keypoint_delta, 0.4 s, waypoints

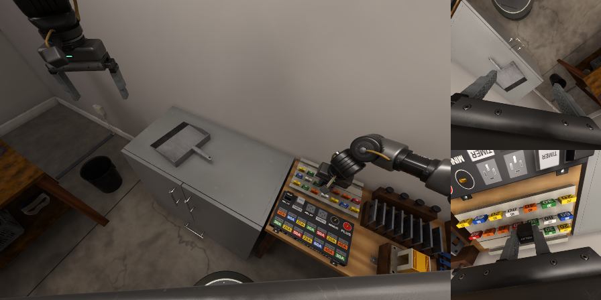R 409 714 387, 12 97 20, -86 0 51, 27. L -314 298 411, 0 100 0, -100 0 -5, 110. Base. Camera 806, 0 79 62, 100 0 0

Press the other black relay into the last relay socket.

R450509431476501512522501485 L500500500 B500500500
